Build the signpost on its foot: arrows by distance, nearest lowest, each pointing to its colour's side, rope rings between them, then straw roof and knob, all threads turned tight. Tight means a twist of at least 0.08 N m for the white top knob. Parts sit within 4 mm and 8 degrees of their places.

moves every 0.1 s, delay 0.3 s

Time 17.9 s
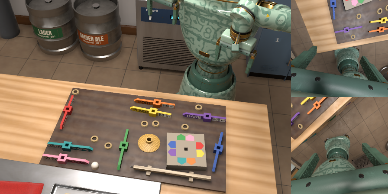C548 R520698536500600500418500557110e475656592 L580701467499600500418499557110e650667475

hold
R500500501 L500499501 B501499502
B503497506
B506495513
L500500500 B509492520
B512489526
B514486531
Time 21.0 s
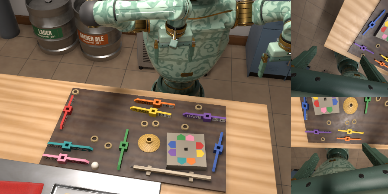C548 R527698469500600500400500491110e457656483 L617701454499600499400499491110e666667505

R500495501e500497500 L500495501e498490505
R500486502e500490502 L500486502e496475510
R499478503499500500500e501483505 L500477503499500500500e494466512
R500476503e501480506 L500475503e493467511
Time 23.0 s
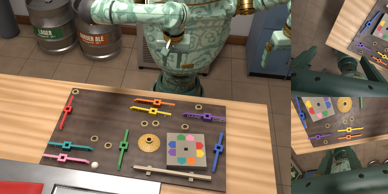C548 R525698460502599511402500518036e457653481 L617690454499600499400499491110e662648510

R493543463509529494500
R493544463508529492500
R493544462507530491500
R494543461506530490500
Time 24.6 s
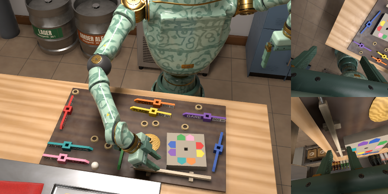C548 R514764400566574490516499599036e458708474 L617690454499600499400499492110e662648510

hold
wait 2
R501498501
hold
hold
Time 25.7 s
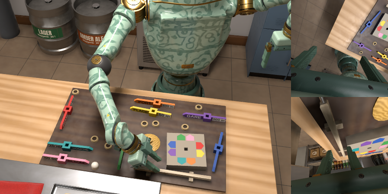C548 R514764400566574488517500598036e457709475 L617690454499600500400499491110e662648510

R501519501
R500513500
R500505500
hold
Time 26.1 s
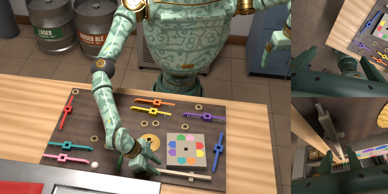C548 R515771400567573489517499599036e461712474 L617690454499600500400499491110e662648510

R499500501
hold
hold
R500499500
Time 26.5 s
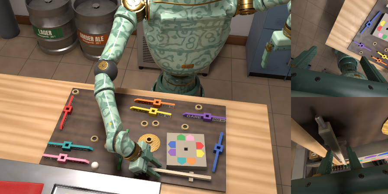C548 R515775400567573489517499599036e463714474 L617690454499600499400499492110e662648510

R500499500500500500464
hold
hold
hold
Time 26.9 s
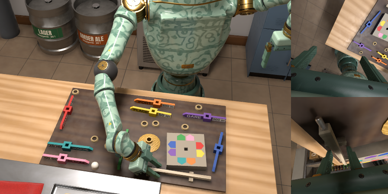C548 R515775400567574489517499599022e463714474 L617690454499600500400499491110e662648510

R500496501
R500490501
R500479501
R501467502500499501500
R503459504500495504500
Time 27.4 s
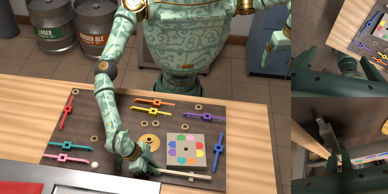C548 R515774400567574489517499599011e463714474 L617690454499600500400499491110e662648510

R507457509501491507500
R513460515501486513500
R518464520500480519500
R521465523498475523500
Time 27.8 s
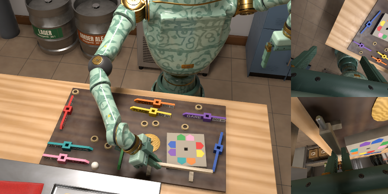C548 R516759401564576492512500599011e458704473 L617690454499600500400499491110e662648510

R522463525496472526500
R522461524493471527500
R522460523490471526500
R521462520487471525500
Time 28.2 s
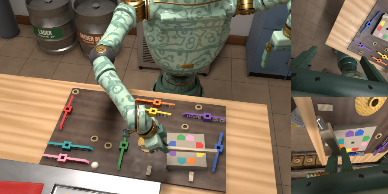C548 R522746408544590506486501599011e464692469 L617690454499600500400499491110e662648510

R518466516485471523500
R515471512482471521500
R512476507480471518500
R510480503479471516500
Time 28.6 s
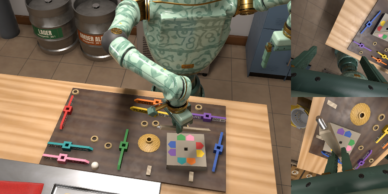C548 R532728418499600498441501581011e479668468 L617690454499600500400499492110e662648510

R508484501477471514500
R508487500477473511500
R508488500478475507500
R507492499481479504500
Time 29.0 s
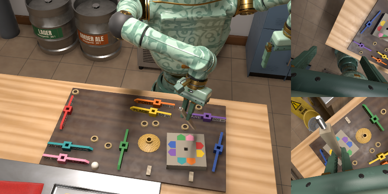C548 R537719421481593468415501552011e482658471 L617690454499600500400499492110e662648510

R506498500484483502500
R504504500489489501500
R502510501495494501500
R501510501
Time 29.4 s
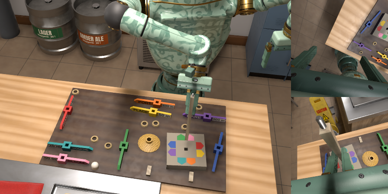C548 R540714420489574434401501517011e478652474 L617690454499600500400499491110e662648510

hold
hold
hold
hold
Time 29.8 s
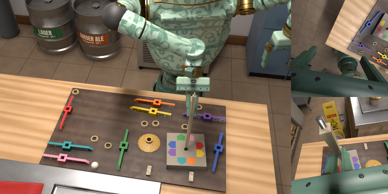C548 R541718420496567426400500505011e477654474 L617690454499600500400499491110e662648510

hold
R499500501
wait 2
R500500500
hold
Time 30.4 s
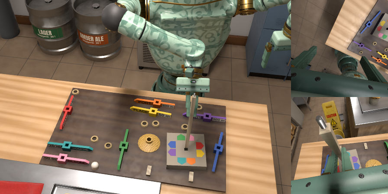C548 R541718420496567426400500506011e477654474 L617690454499600500400499492110e662648510

R500500501499500500500
R500502501
R500504501
R500507500
R500509500
R500510501
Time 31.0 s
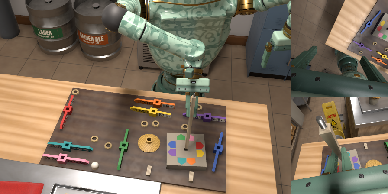C548 R541719420496567426400500506011e477654474 L617690454499600500400499492110e662648510

R500511501
R500511500
R500510500
R500508501
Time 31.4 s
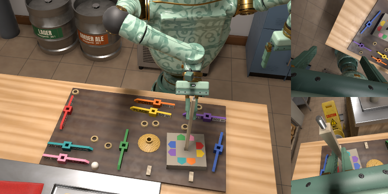C548 R541723420496567426400500506011e478656473 L617690454499600500400499491110e662648510

R500507501
hold
R500501500500500500515
hold
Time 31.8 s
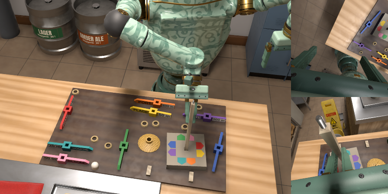C548 R541728420496567426400500506011e479659471 L617690454499600500400499491110e662648510

hold
hold
hold
hold
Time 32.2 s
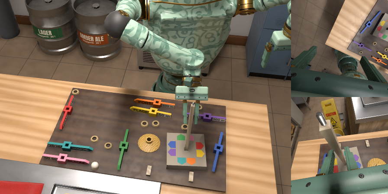C548 R541728420496567426400500506026e479659471 L617690454499600499400499491110e662648510

hold
R500498507
R500497515
R500495527500501500500
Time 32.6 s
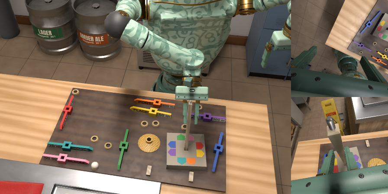C548 R541728420496567426400500506026e479659471 L617690454499600500400499491110e662648510

R498494534501503500508
R492497528501509500500
R484501518502515500500
R474505508503523499500
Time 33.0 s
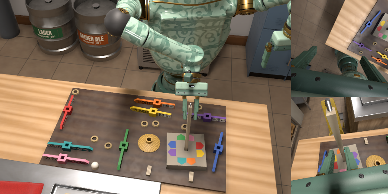C548 R541727429495567426400500507026e480655473 L617690454499600500400499491110e662648510

R466508503504530499500
R460511502505535498500e500509496
R457511502505538497500e495513495
R456512503505540497500e490514495
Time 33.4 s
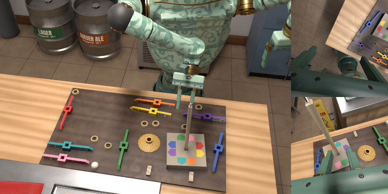C548 R533728435477569432406501533034e482654473 L617690454499600500400499491110e662648510

R456512504504541497500
R458511504503541496500
R459511504502540495500
R460512504501540495500
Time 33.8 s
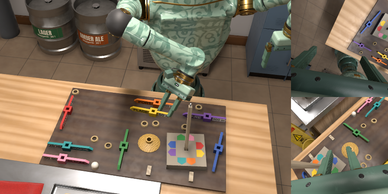C548 R514733436448575460439500580034e478660471 L617690454499600499400499492110e662648510

R461511504501540495500
R462511504500540495500
R463511504499540495500
R464511503498540496500
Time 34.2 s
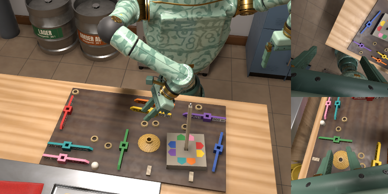C548 R499738438440580493489500599034e471665471 L617690454499600499400499491110e662648510

R465511502498540496500
R465511501497540496500e469521511
R465511500496540497500e469522513
R465512499496540497500
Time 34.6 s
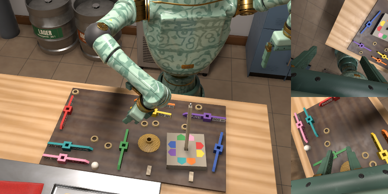C548 R483743439453584526548500588034e459672473 L617690454499600499400499491110e662648510

R466512498495539498500
R466511498494539499500
R466510497494540500500
R465511496495540500500
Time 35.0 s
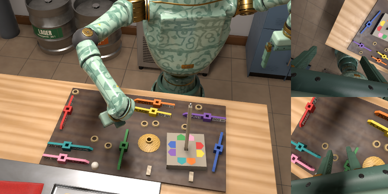C548 R466749439484588544593499537034e444683480 L617690454499600499400499492110e662648510

R464511495495540501500
R464511495495540502500
R464511495495540503500
R463511494495540504500
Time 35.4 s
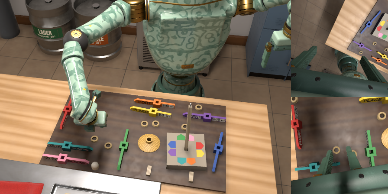C548 R452753437507591540599499484034e436688486 L617690454499600499400499491110e662648510

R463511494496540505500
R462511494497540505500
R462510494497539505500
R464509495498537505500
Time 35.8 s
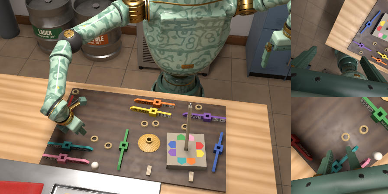C548 R434759434525594521567499425034e428694495 L617690454499600499400499492110e662648510

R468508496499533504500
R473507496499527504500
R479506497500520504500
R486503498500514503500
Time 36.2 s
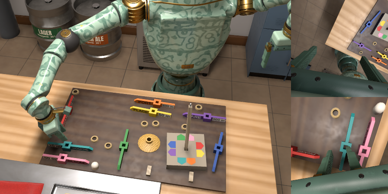C548 R420763432526596506521500402034e426696498 L617690454499600499400499492110e662648510

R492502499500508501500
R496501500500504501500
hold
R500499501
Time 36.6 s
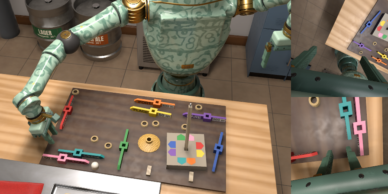C548 R411765431522597498489500401034e426698498 L617690454499600500400499491110e662648510

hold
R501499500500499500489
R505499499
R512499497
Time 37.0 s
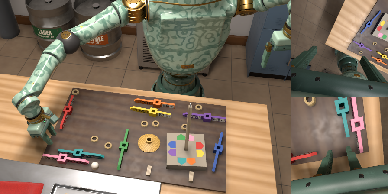C548 R410766431521598497485500401034e426698498 L617690454499600500400499492110e662648510

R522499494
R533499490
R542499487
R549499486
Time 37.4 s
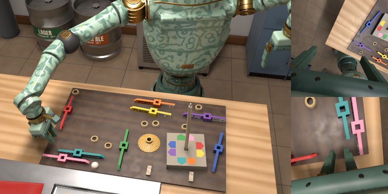C548 R412766430521598497486500401023e426698499 L617690454499600500400499492110e662648510

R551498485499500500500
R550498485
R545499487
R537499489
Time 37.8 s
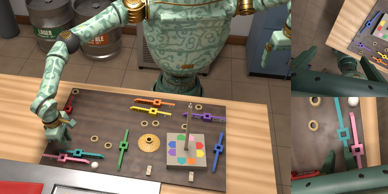C548 R429765425521598497486500401023e427698497 L617690454499600500400499491110e662648510

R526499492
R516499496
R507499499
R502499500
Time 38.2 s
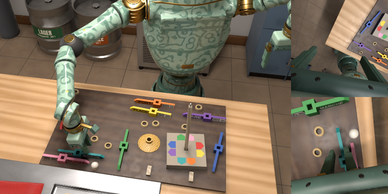C548 R449765419521598497486500401023e431699492 L617690454499600500400499492110e662648510

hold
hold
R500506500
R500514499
